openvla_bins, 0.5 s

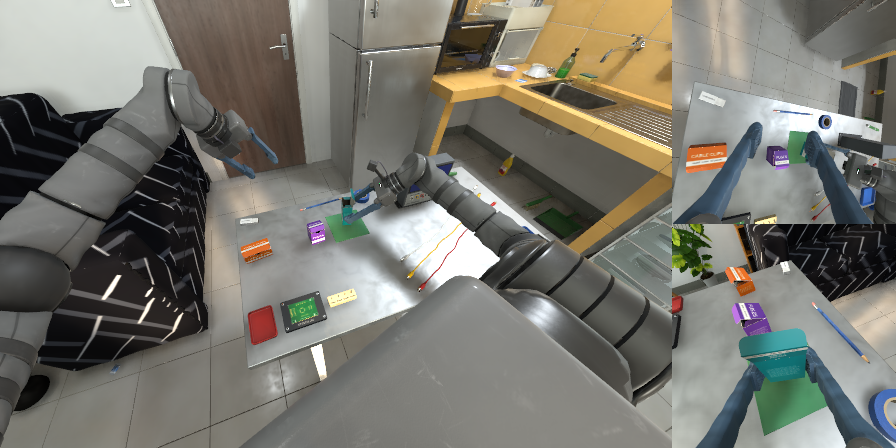R 42 -41 781, -77 46 44, -7 -75 66, 51. L -203 -160 630, 28 22 93, 85 -50 -14, 60. Camera 624, 0 -66 -75

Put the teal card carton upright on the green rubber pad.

129 130 130 128 129 127 97 128 128 128 128 128 128 124
